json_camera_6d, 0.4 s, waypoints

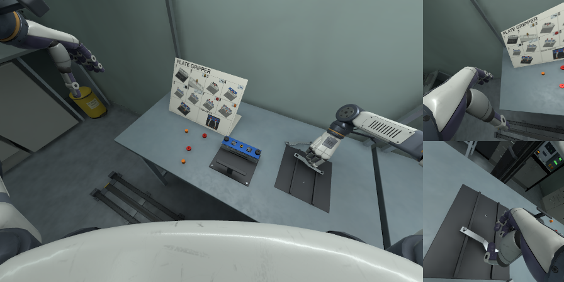R 455 89 629, 0 56 83, -68 61 -41, 16, tips 17 24 106, 18 67 107, 6 44 74, -10 40 65, -22 39 59. L -331 -166 379, 0 58 82, -1 82 -58, 96, tips 15 12 123, 21 -106 124, 4 -106 125, -13 -107 122, -28 -104 102. Camera 627, 0 -58 -82
{"right": {"position": [0.455, 0.089, 0.629], "rotation": [0.732, 0.561, -0.386, -0.681, 0.607, -0.409], "gripper": 0.016, "thumb": [0.017, 0.024, 0.106], "index": [0.018, 0.067, 0.107], "middle": [0.006, 0.044, 0.074], "ring": [-0.010, 0.040, 0.065], "little": [-0.022, 0.039, 0.059]}, "left": {"position": [-0.331, -0.166, 0.379], "rotation": [1.000, 0.009, -0.007, -0.011, 0.817, -0.577], "gripper": 0.096, "thumb": [0.015, 0.012, 0.123], "index": [0.021, -0.106, 0.124], "middle": [0.004, -0.106, 0.125], "ring": [-0.013, -0.107, 0.122], "little": [-0.028, -0.104, 0.102]}}

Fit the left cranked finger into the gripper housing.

{"right": {"position": [0.457, 0.090, 0.631], "rotation": [0.739, 0.553, -0.386, -0.674, 0.618, -0.405], "gripper": 0.012, "thumb": [0.017, 0.026, 0.107], "index": [0.017, 0.066, 0.108], "middle": [0.006, 0.043, 0.074], "ring": [-0.009, 0.040, 0.066], "little": [-0.021, 0.039, 0.059]}, "left": {"position": [-0.331, -0.166, 0.379], "rotation": [1.000, 0.007, -0.006, -0.009, 0.816, -0.577], "gripper": 0.096, "thumb": [0.015, 0.012, 0.123], "index": [0.021, -0.106, 0.124], "middle": [0.004, -0.106, 0.125], "ring": [-0.013, -0.107, 0.122], "little": [-0.028, -0.104, 0.102]}}
